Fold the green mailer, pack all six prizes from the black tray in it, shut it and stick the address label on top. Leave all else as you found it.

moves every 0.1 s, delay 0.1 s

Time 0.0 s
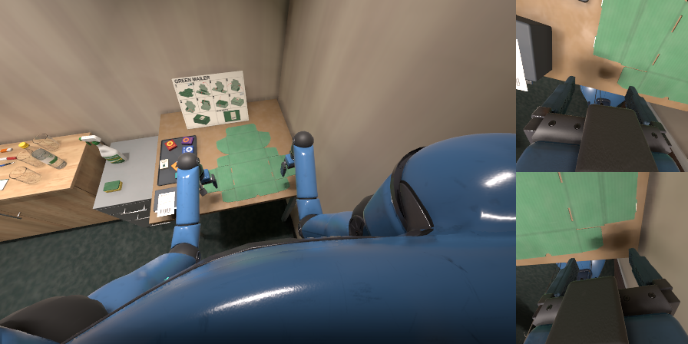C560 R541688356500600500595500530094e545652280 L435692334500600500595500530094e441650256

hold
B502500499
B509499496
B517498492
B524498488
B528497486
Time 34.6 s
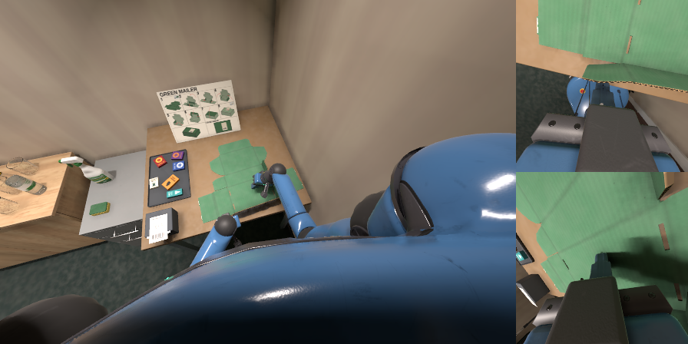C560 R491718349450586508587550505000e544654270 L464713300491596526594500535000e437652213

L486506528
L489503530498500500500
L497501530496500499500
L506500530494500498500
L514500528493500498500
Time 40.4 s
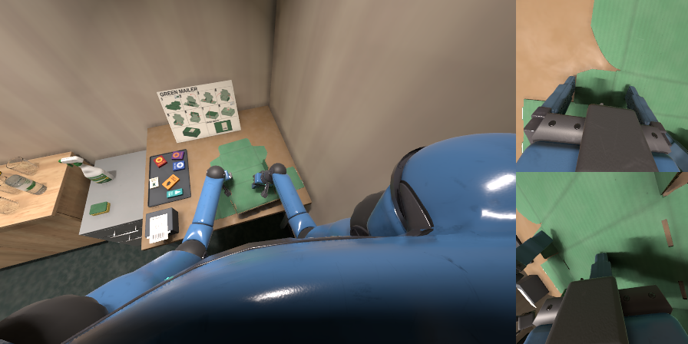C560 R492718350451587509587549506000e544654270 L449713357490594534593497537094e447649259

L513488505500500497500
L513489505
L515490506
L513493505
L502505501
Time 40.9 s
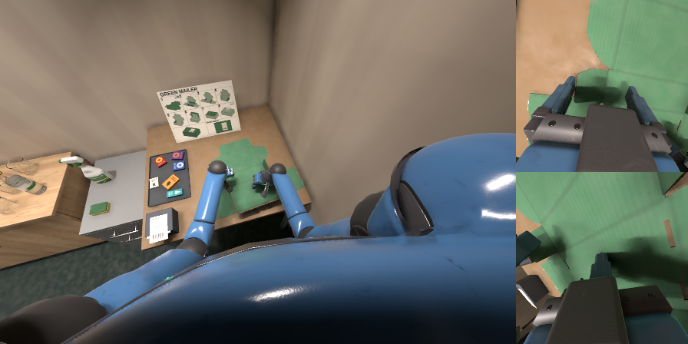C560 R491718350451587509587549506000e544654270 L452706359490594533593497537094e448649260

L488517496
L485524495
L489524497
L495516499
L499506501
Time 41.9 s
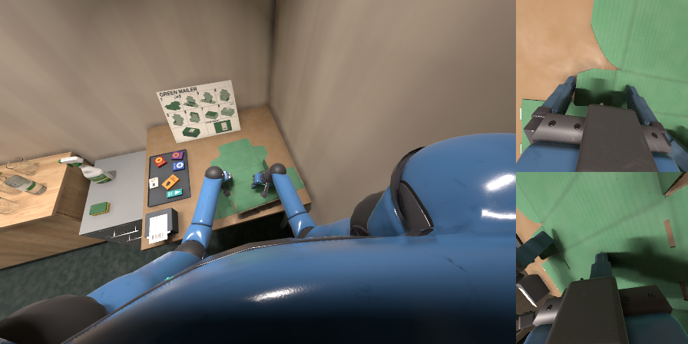C560 R491718350450586509587549506000e544654270 L449713357492594534593495536094e446649259

L521482510500501499500
L526486511501501496500
L528489512502500494500
L529494512502500491500
L528497513503500490500
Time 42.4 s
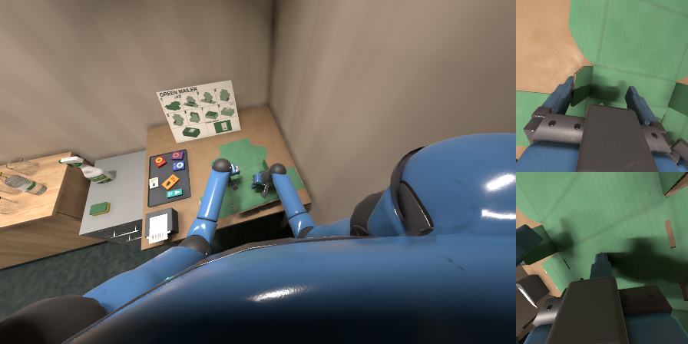C560 R491718350450586509587549506000e543654270 L463704363499593536592487536094e449648263

L527504513504500488500
L525511512505501486500
L520517509505500488500
L514521507504500491500
L508515504
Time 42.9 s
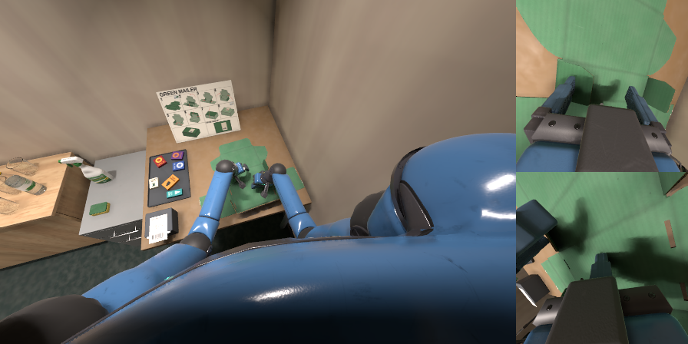C560 R491718350450586509587549506000e544654270 L474712367517589543588467534094e450647264

hold
L501502502500500499500
L500501501
L497492500499500502500
L492482498497500505500
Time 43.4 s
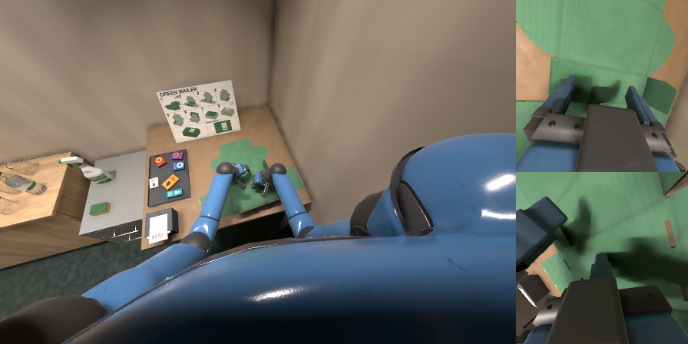C560 R491718350450586508587549506000e544654270 L473709366515589543589469534094e450647264

L484480496496500509500
R501514497501500497500 L478487495496500511460
R501514497507502491500 L476500498496500510460
R501514497513503486500 L475513502497500509460
R501514497511502489500 L475518504498500509500
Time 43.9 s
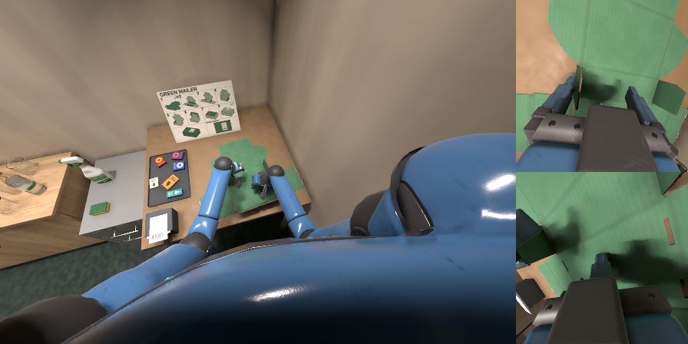C560 R491718350459589520591540508000e545654266 L462706365500593537593486535089e449647265

L476518505499500509460
L476518505499500509460
L478517504498500508460
L486510503499499505460
L495504502500499502469
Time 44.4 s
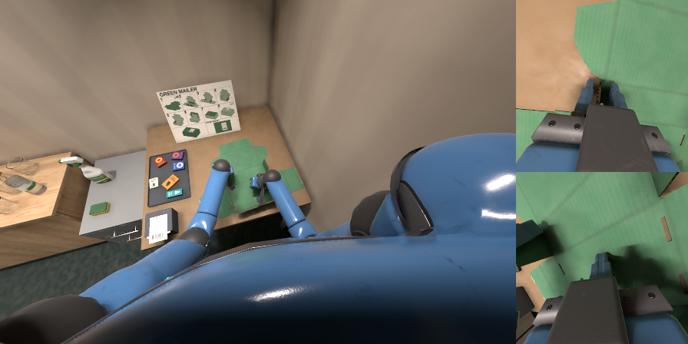C560 R491717350462589524592537509000e546654264 L451714366486593535593500536010e449646267

L499501502500500500500
L499501501
hold
L499500500
L501495495
L503489489
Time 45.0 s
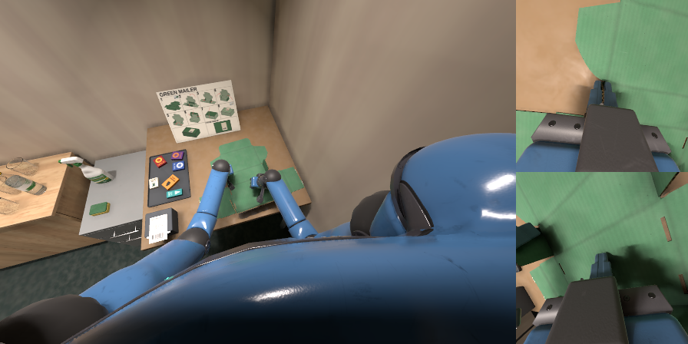C560 R491717349462589523592537509000e546654263 L451714365486592537593500536007e448646265

L506486485497500500500
L507485483496500499500
L509486482495501498500
L510488482
L510491481495502498500
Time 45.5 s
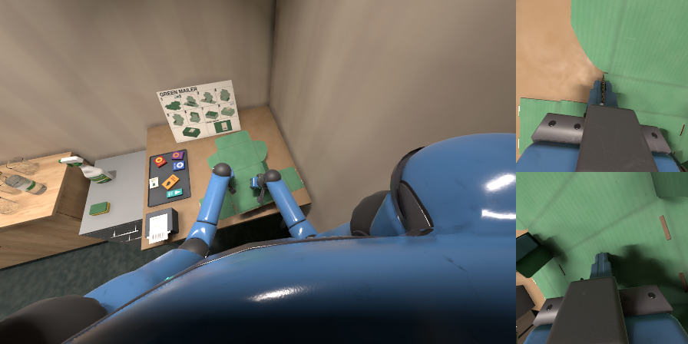C560 R491717349462590523592537509000e546654263 L454709357486593534593500537008e449650257

L511493480495502498500
L511496479495501499500
L512499478495501499500
L512503479494502498500
L511507479
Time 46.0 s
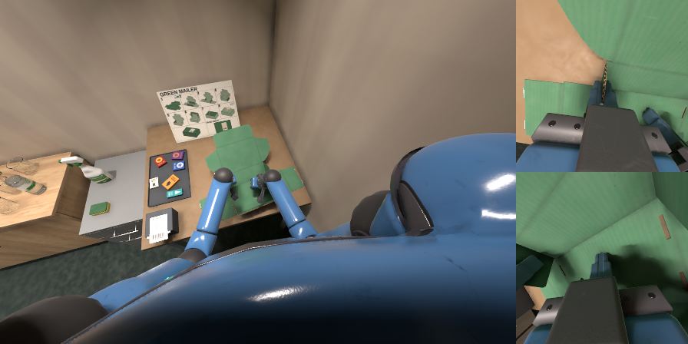C560 R491718348462590522592537509000e546654264 L458709347488594531593500537007e448652251

L511511480495502499500
L511515481
L509519483
L508521485496502499500
L506517491
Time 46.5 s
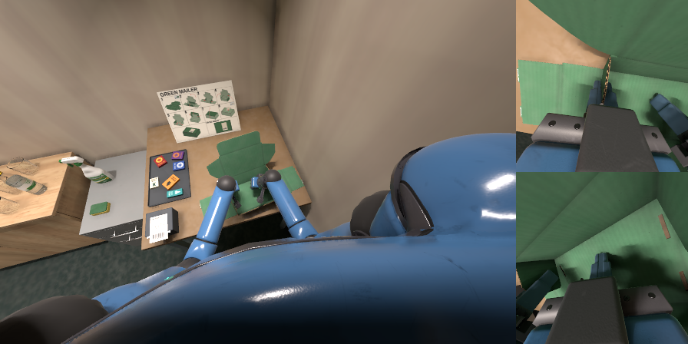C560 R491718349462590523592537509000e546654265 L461713339489595529593500537008e448653245

hold
hold
hold
R501501502 L502509499
R502487502500500498538 L503510499
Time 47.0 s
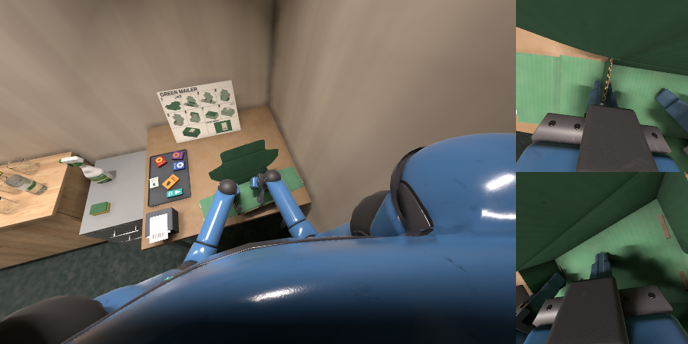C560 R491717349462590523592537509000e546654264 L462715337489595528593500537007e448653244

R508474502503499497500
R516467501506496495500
R528466500510493492500
R538468501513491489500
R544473502516489488500
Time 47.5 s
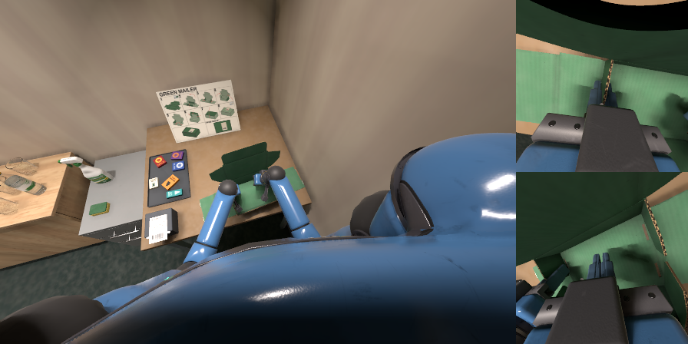C560 R503700348470590532595524522026e549654255 L462715336489595528593500536006e448653243

R546480502517489487500
R540496500514491489500
R529513499510493492500
R515528500506496495500
R504536502
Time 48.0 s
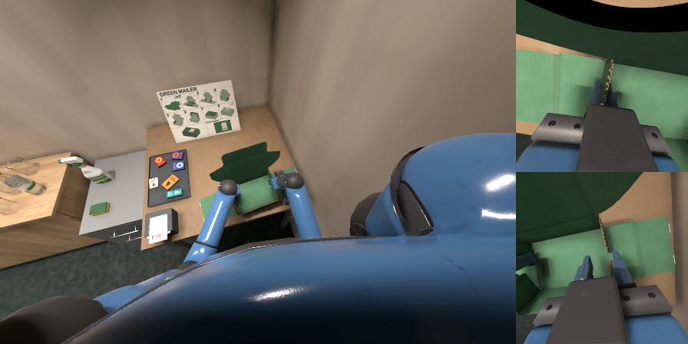C560 R520700348478585548592502539038e551652242 L462715336489595528593500536006e447653243

R499534505
R498527507
R496518510
R494511513
R492509513
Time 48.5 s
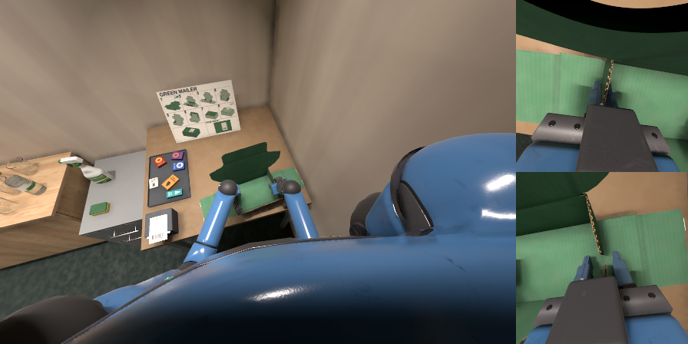C560 R519713352479585549592500539038e550653247 L462715336489595528593500536006e447653243

R492509511499500500462
R495507506500500500500
R498505502
hold
hold
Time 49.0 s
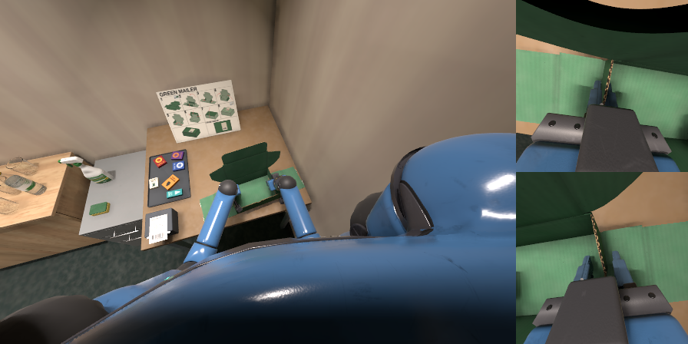C560 R516715356479585548592500540030e549654252 L462715336489595528593500536006e448653243

hold
hold
hold
hold
R500505499
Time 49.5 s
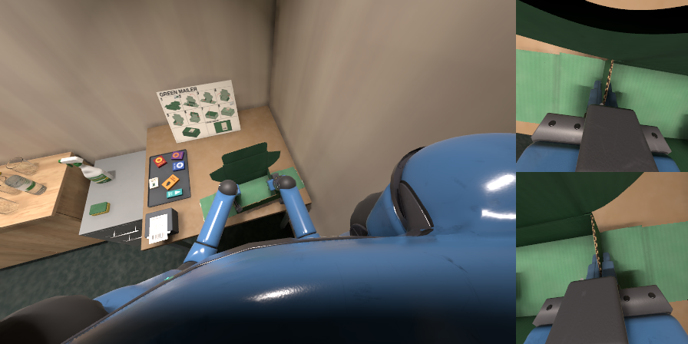C560 R516715356480585548592500539007e549654252 L462715336489595528593500536006e448653243

R500507499
hold
hold
L500504499499500500500
L500501501500500500520
hold
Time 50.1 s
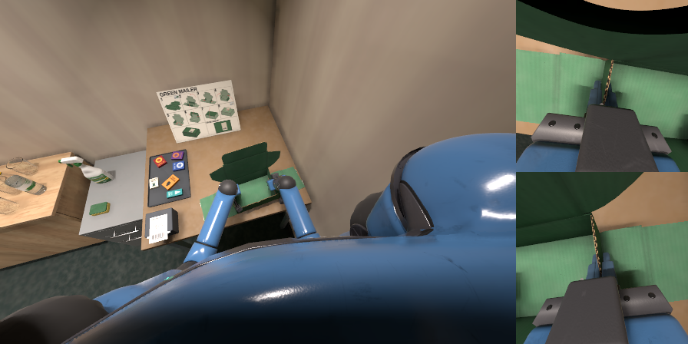C560 R516715356480585549592499539007e549654252 L462715336489595528593500536006e448653243

L500501501
hold
hold
hold
L500497500
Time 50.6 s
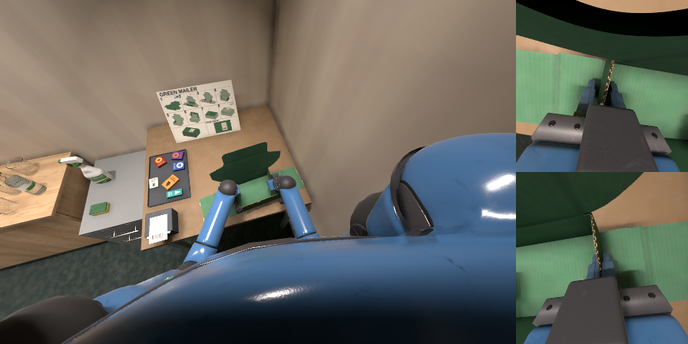C560 R516715356480585548592500539007e549654252 L462716336489595528593500536026e448653243

L501480498
L502462495500500500474
L499458492500500499500
L492465490500500498500
L477482484500500494500
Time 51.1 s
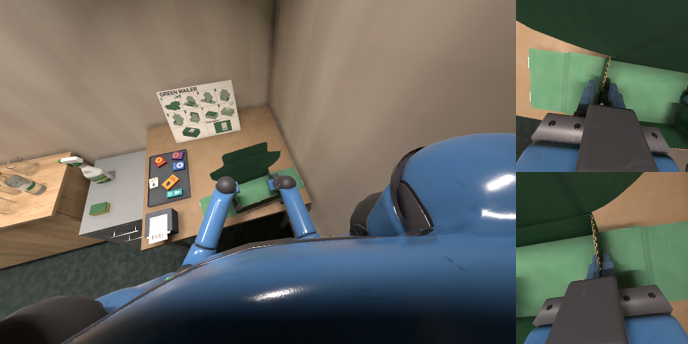C560 R516715356480585548592500539007e549654252 L461699332491595529593498536008e446654239

L464500479500500491500
L457511476500500490500
L456515476500500490500
L457517477501500491500
L458517478501500491500
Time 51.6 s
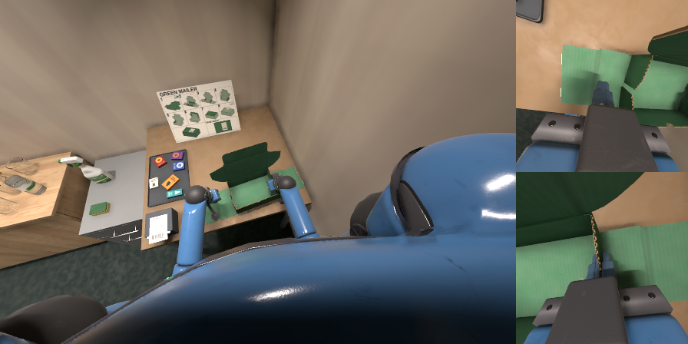C560 R517715356480585548592500539007e549654252 L441702321508595529592482535000e445654223

L458518477500500491500
L460517479500499492500
L476511487500499495500
L492504496
hold
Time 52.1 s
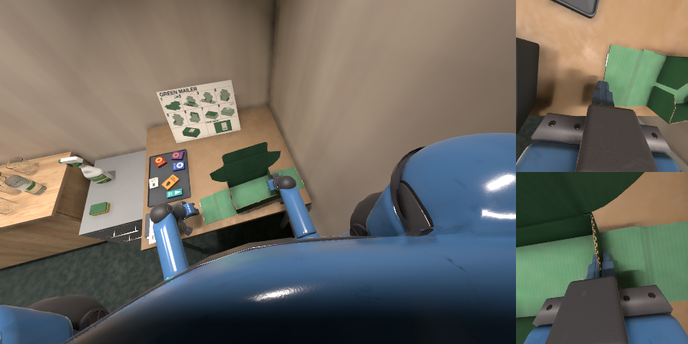C560 R517715356480585549592500539007e549654252 L424710310521593531588468535000e448654221

hold
hold
hold
hold
L500499501
hold
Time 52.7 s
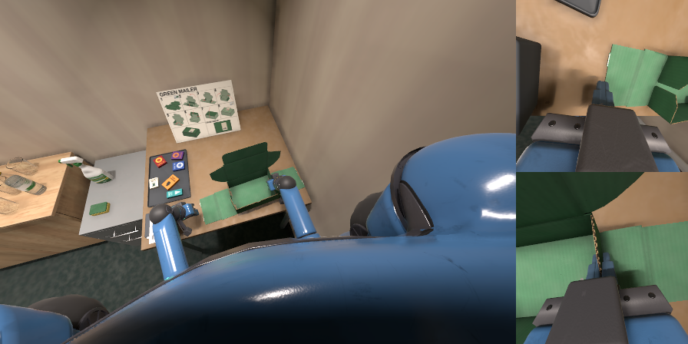C560 R516715356480585549592500539007e549654252 L423710310520593531588469536000e448654221

hold
hold
R500507499499500503500 L502508501
R500507499498500505500 L503515502
R500506499498500506500 L503517502
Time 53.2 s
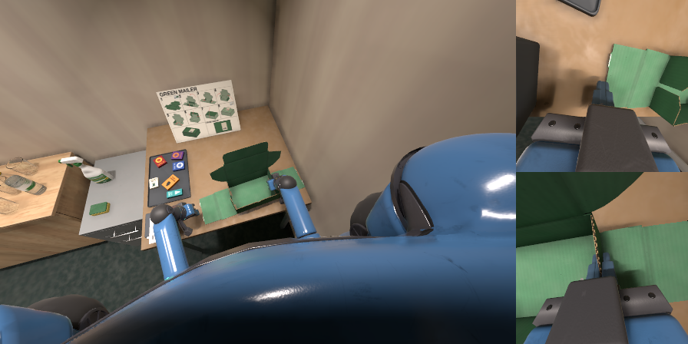C560 R516715356477585548592503539007e549654252 L424713311520593530588469536000e447654221

R500506499498500506500 L503516502
L505510503
L508503505
R499507498500499500500 L509500505
R499507498501499499500 L509498506
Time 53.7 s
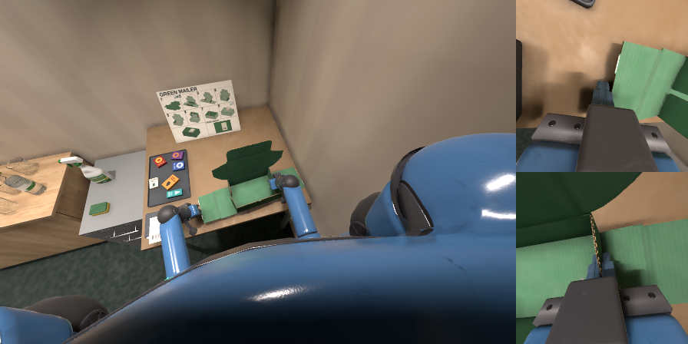C560 R517715356474585546592507539007e549654252 L427717312520593530588469536000e447654222

R499507498501499498500 L510487506
R499507498501500498500 L512475507
R499507498501499498500 L516470507
R499507498501499499500 L518470508
R499507498500499500500 L519472507
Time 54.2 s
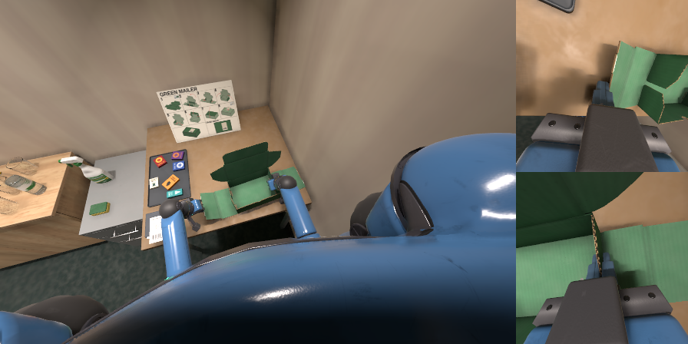C560 R517715356480585549592500539007e549654252 L434705315520593530588470536000e446654221

L520474507500500499540
L521480507500500499540
L521486508500500500540
L522491508500501499540
L523495509501501498540
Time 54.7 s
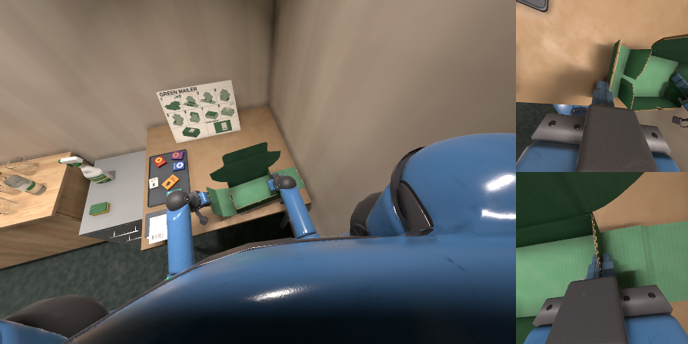C560 R516715356479585549592500539007e549654252 L444694319520593531588469536006e445654223

L524502510502500495540
L523507510503500492540
L521511510504500490540
L520514509504500490540
L519514508504500490529
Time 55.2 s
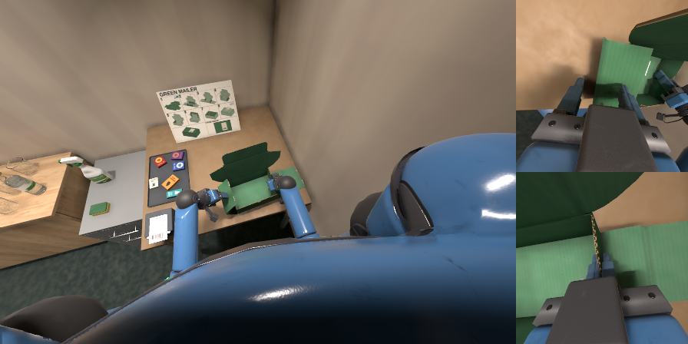C560 R516715356479585549592500539007e549654252 L457699324534587537582454533087e444654223

L518513507503500491500
L511508505502500494500
hold
hold
L500501501499501501462
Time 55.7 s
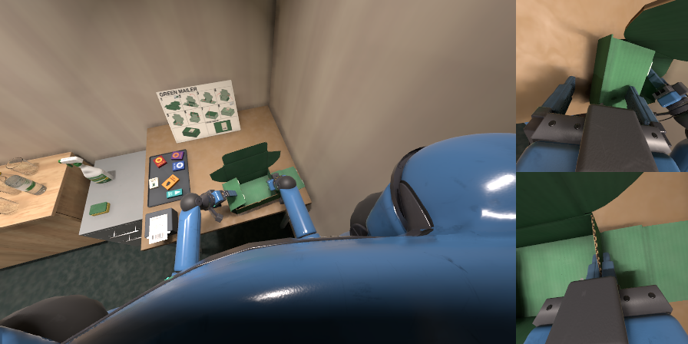C560 R516715356479585549592500539007e549654252 L461701325541583539578447532094e444654223

hold
L500501501500500500500
hold
hold
hold
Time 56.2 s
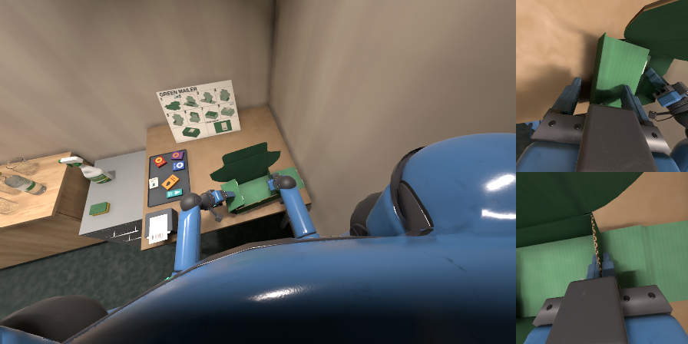C560 R516715356479585549592500539007e549654252 L461701325541583539578447532060e444654223

hold
L500501501
L502501501
L511501505500500501500
L520501509499500502500
L523501510498500504500
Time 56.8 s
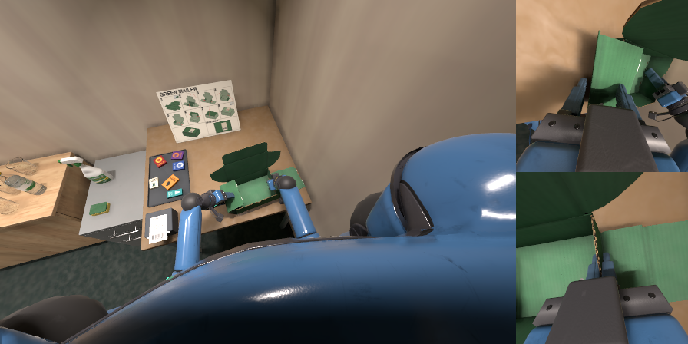C560 R516715356479585549592500539007e549654252 L465701327540583539579448532056e444654225

L521502509497500506500
L513505506494500514500
L506510503492500522500
L502514502494499525500
L500517502497498524500
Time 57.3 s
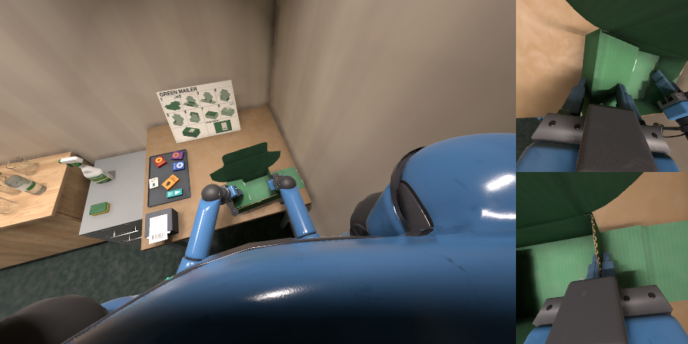C560 R516715356479585549592500539007e549654252 L472704330516594530589473536056e445654235

L494518502502498519500
L489518503506499514500
L485517504508500511500
L486515504508500510460
L491509503505500506460
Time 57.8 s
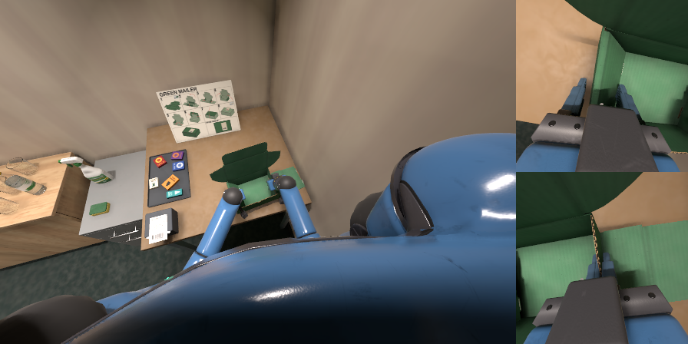C560 R516715356480585549592500539007e549654252 L467713331487592538593498537056e446654234

L497503502502500502460
hold
L499500500500500500460
L497502499499500501468
hold
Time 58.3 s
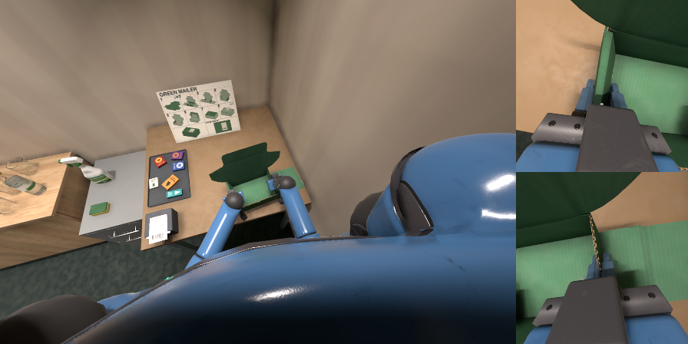C560 R516715356479585548592500539007e549654252 L466714331486590542593498537022e445654233

L500500501
L502497502
L502497502500500500500
L502499502500500500497
L502505502
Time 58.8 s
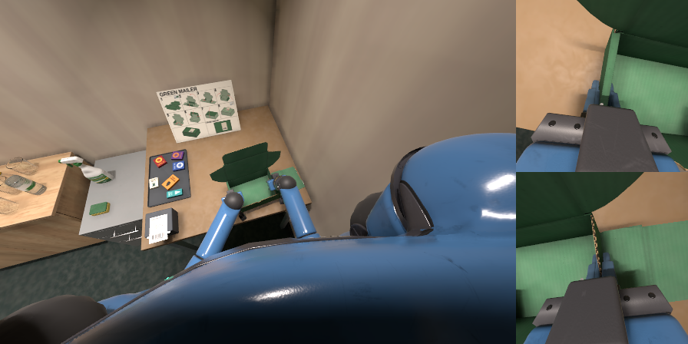C560 R516715356479585548592500539007e549654252 L465714331483590540593501538013e445654233

L502512502
L502516502500500499508
L502520502
L502519502
hold
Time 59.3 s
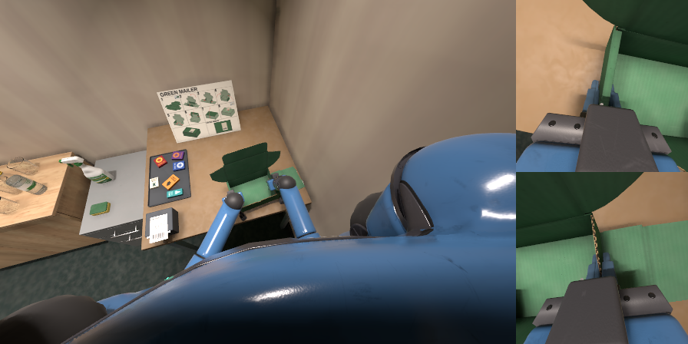C560 R516715357480585548592500539007e549654253 L465716332484590539592500538014e446654236

hold
hold
hold
R500504501 L500508502501500501490
R498501503 L498501502500500500500
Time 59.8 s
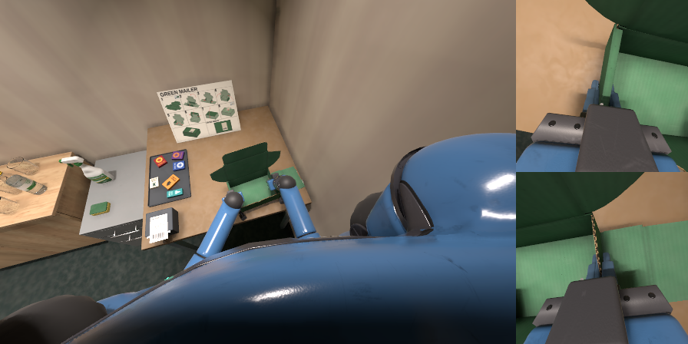C560 R516715357480585548592500539007e549654253 L465716332484591539592500538014e446654236

R490497507500500500500 L489496508501501500500
R480494511500501500500 L479493514
R471494514 L471494517501502500500
R465498515499501500500 L465497520501502500500
R463499517499502500500 L463499522501502500500
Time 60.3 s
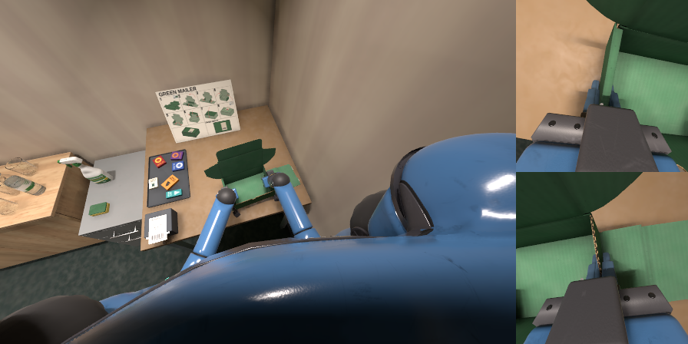C560 R504713362481585549593499537007e547654260 L452714337485591539593500536013e445654236

R464500518 L463499523501502500500
R465500518499501501500 L464499523501502501500
R465500517499502501500 L464499522501502501500
R464499517 L463499522
R464499517500501500500 L463499522501502500500
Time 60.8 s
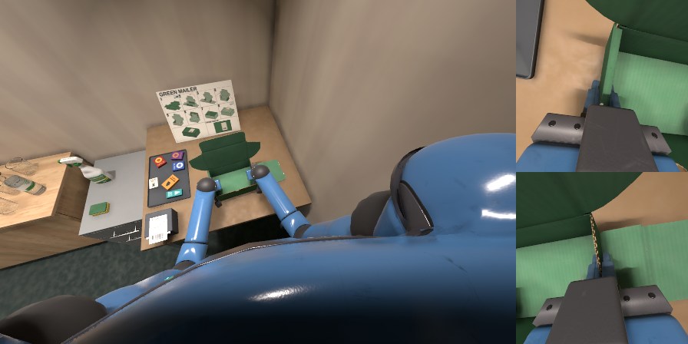C560 R485713372482585550594500533007e537652275 L432714349487591539595500532013e443652246

R464500516500501500500 L463499522
R467501515499501500500 L466500520501501500500
R475503512499501500500 L474503516501501500500
R484505508499501501520 L484505511
R492504503 L493506504
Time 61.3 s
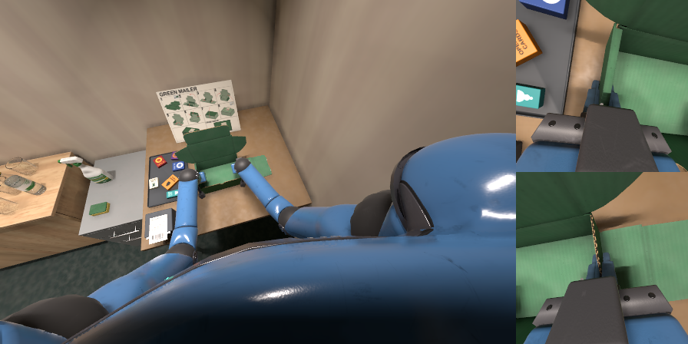C560 R470715379484585550595500531007e526648287 L417716357488591540596499530013e438649257

R498498499 L499506499
R502481493 L501507498
R504463490500500500481
R508457490499499500500
R515462494496499502500
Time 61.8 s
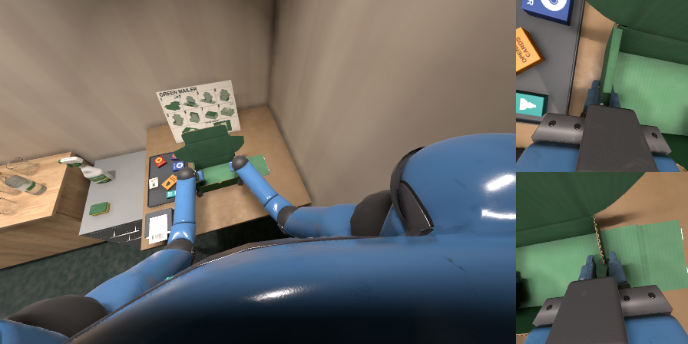C560 R471702376483585549595501531026e529650284 L415716359488591539596500530013e438649259

R530480502491499504500
R543498510488499506500
R549510513487499506500
R550516513487499506500
R549518512487499505500
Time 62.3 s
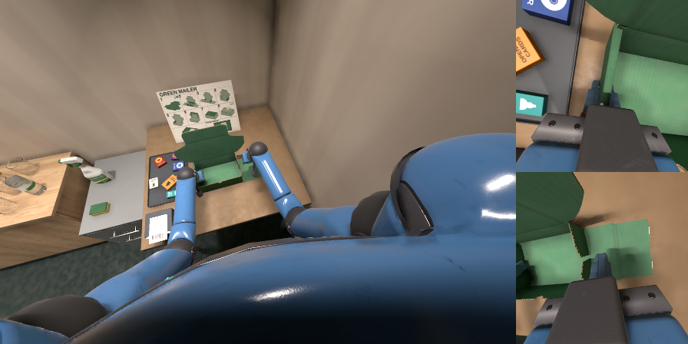C560 R490700379474591533594515531000e536650288 L415716359488591539595500530013e437649259

R548519512488499505500
R548519512488499505500
R545518510488499505500
R528511506
R509503502498500500500
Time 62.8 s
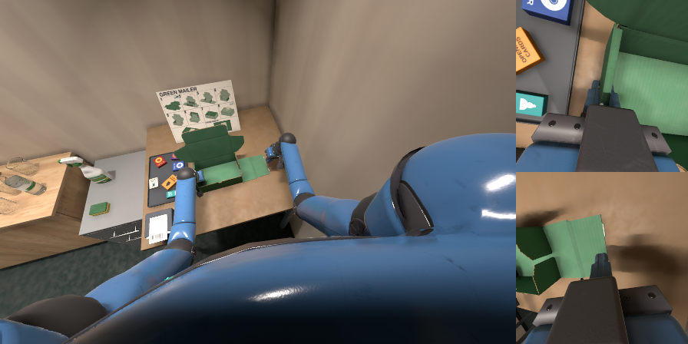C560 R515709386464593511591532528000e543645300 L415716359488591539596500530013e437649258

hold
hold
hold
hold
R499501500
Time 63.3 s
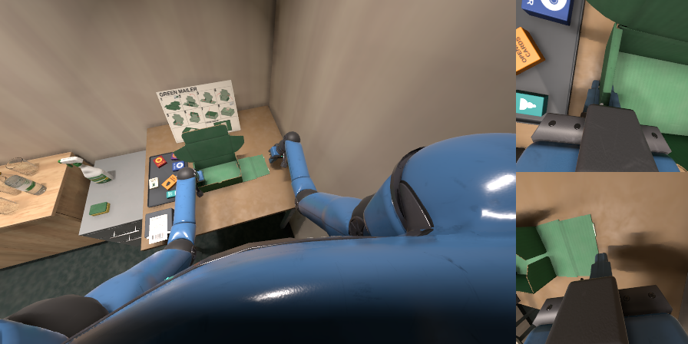C560 R516709386465593511591531528000e543645300 L415716359488591539595500530013e437649259

hold
R499500500
hold
R499500500
hold
R499504501 L500507498502500499500
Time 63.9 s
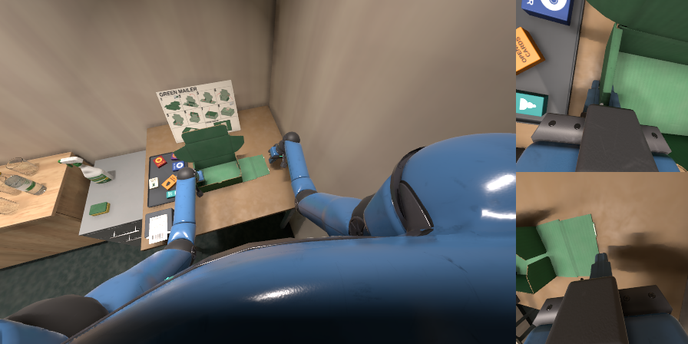C560 R515710385465593511591531528000e543645300 L415716359488591539595500530013e437649259

R498511501 L500507498502500497500
R498516501 L500507498503500496500
R498517502 L500507498503500495500
R495513502 L500507498503500496500
R492506500 L501507498502500498500
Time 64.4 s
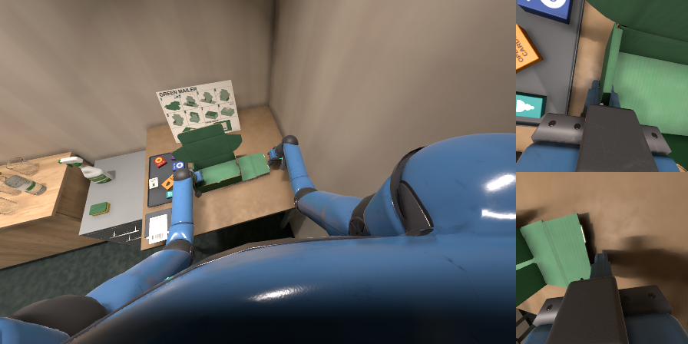C560 R514717386465593511591531528000e542644302 L415716359495591541595492529013e436649258

R490501499
R490500499 L501507498501500502500
R489492499 L501507498500500504500
R489480498 L501507498500500504500
R485472496 L502507499501500503500
